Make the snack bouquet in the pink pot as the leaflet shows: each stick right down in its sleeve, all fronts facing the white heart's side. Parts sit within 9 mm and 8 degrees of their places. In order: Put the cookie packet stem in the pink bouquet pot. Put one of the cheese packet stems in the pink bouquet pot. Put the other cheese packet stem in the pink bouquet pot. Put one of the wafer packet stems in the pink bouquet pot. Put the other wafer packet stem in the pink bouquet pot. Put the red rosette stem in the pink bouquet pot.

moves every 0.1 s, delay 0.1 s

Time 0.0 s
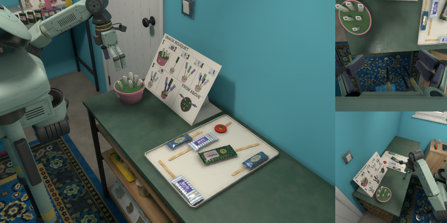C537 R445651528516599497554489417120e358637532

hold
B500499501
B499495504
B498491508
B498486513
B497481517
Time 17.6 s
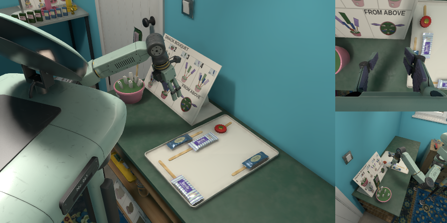C537 R507684520518597515560501420066e415654500

R546524465488501514500e561477503
R546524464488501514500e566487500
R546524464489501513500e567498497
R541525468490501511500e561499493
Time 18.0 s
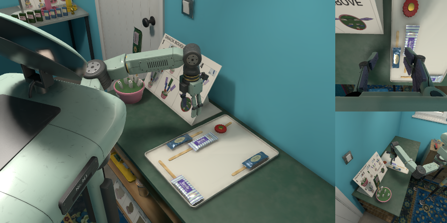C537 R527695504496600497559500419066e444649500

R531523475493501509500e547501492
R519519483495501506500e530504494
R509516490e513506498
R501510497e501505501
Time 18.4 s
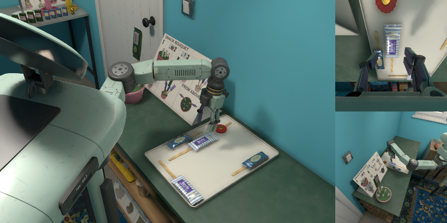C537 R539704494483598487558499418066e458650497

R499506499e498505502
hold
hold
hold
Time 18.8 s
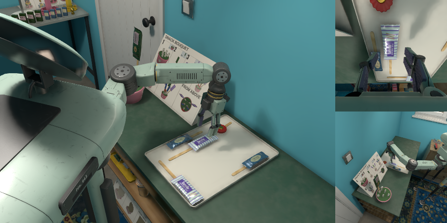C537 R538706493484598487558499418066e458651498

hold
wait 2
R499505500
R499511500
R498520499
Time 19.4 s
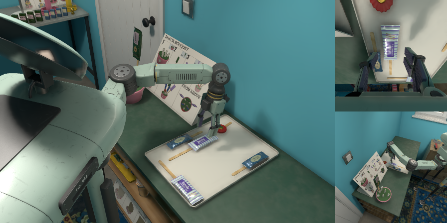C537 R538708493484598487558499418066e457652498

R498527499501500500500
R498529499
R498524499501500500500
R498515499
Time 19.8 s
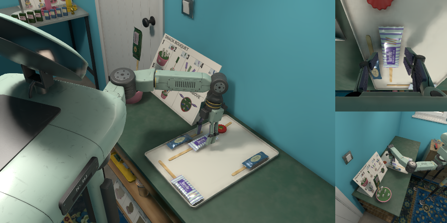C537 R537719493484598489558500418066e457657499

R499508500
R500503500
hold
R500499500500500500460
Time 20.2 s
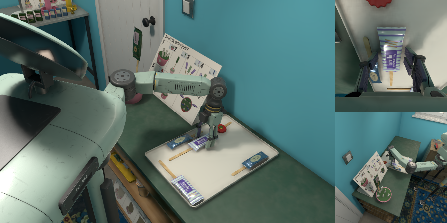C537 R537721493484598489558500418066e456658499

R500499500500500500460
R500500500500500500460
R500500500500500500460
R500500500500500500460
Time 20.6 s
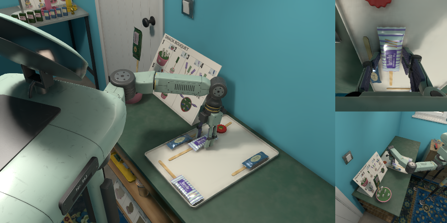C537 R537721493484598489558500418050e456658499

R500500500500500500460
R500500500500500500490
R500500500500500500490
R500500500500500500490
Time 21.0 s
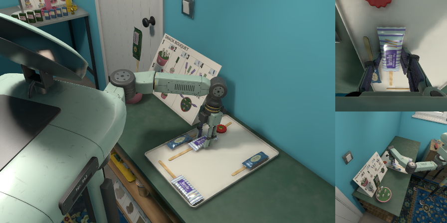C537 R537721493484598489558500418049e456658499

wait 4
R500495500
R499489500
R495478503501499499500
R489469507502499497500
R477463515503497495500
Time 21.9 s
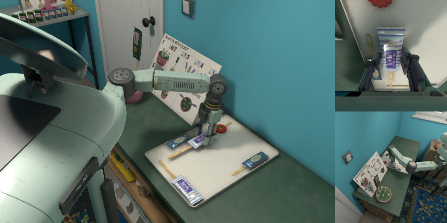C537 R536715494485598490559500419049e453653499

R465461523505496493500
R457463528506495491500
R456465529506495490500
R455467530506495490500
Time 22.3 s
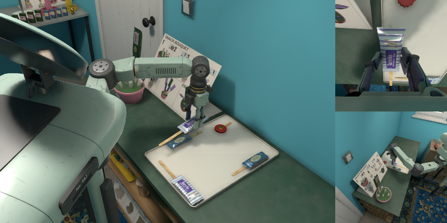C537 R521699504498600497563499423049e428645499

R454468531506495490500
R453470533506495489500
R453470534506496489500e444505484
R453471534506496489500
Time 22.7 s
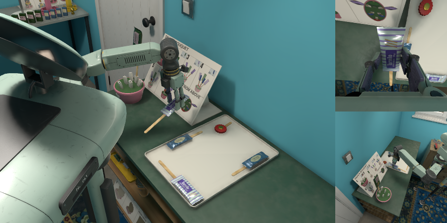C537 R501685518515599507568495427049e403644494

R453472535506496489500
R455473535507496489500
R454473537507496488500
R455474538506496488500
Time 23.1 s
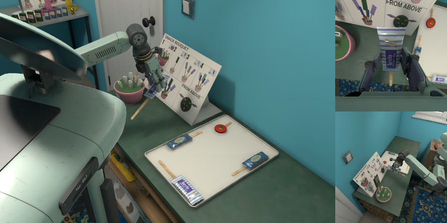C537 R481673533531594517571489430049e384648485

R456474539506496487500
R457475540507496487500
R457476541508496487500
R458477544508497486500
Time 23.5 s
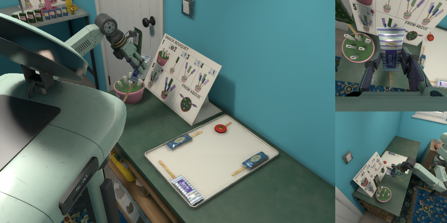C537 R463662550547584527572481433049e374655480

R461478545508497486500
R463481549508497485500
R467484551508497484500
R474488554509497483500
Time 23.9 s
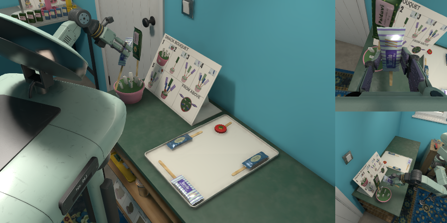C537 R446653571563568537569473433049e374661481

R482493556510497483500
R490499558511498483500
R497504557511498483500
R503509549510498485500
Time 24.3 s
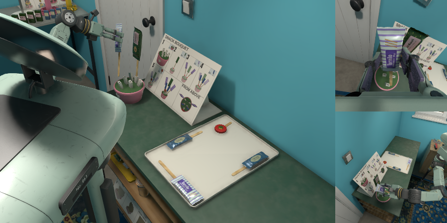C537 R439650594577545546563465430049e384668489

R506511539508498488500
R506509521505499493500
R504506508
R503503501
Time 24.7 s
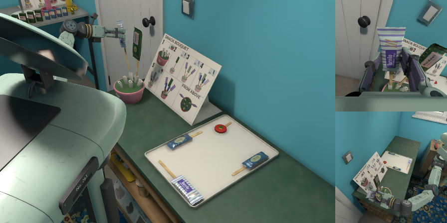C537 R440655608581529551558462428049e392672493

R502502499
hold
R501500500500500499500
hold
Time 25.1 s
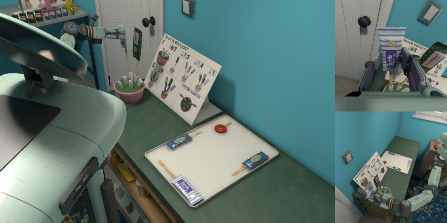C537 R441655608581529551558463428049e391672493

R501500500500500500500
hold
hold
R500501500
R500502499
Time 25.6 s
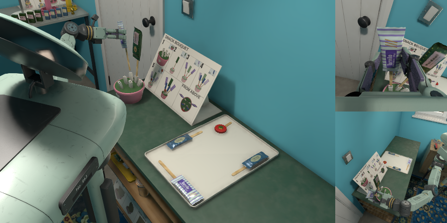C537 R441655608581528551558462428049e391673493

R501505499
R501507498
R502511497
R502514495
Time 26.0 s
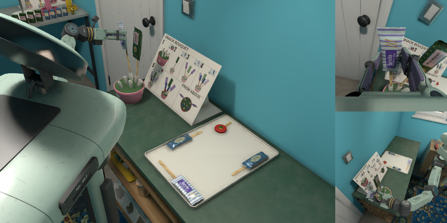C537 R441658607581528551558462428049e390676492

R502515494
R502514494
R502511495
R501507497
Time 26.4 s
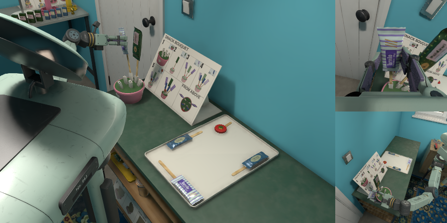C537 R442664605581528551558462428049e387682490

hold
hold
hold
R500500500500500500517
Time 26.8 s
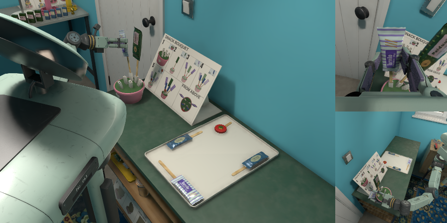C537 R442665605581528551558462428049e387682490

hold
hold
hold
hold
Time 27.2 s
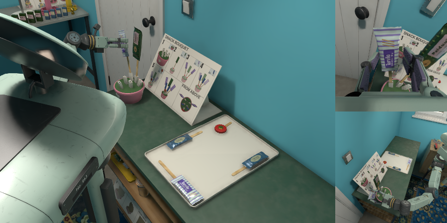C537 R442665604581528551558462428066e387682490

hold
R498499499
R495498496
R490496490500500501500
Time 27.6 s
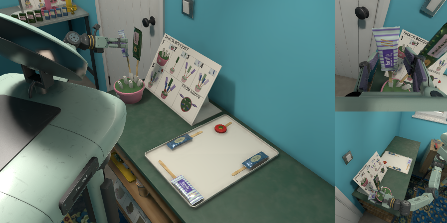C537 R441665604581528551558462428066e386682489

R487496483501500503500
R492497472503501507500
R503501460504502513500e475510479
R515504451505504518492
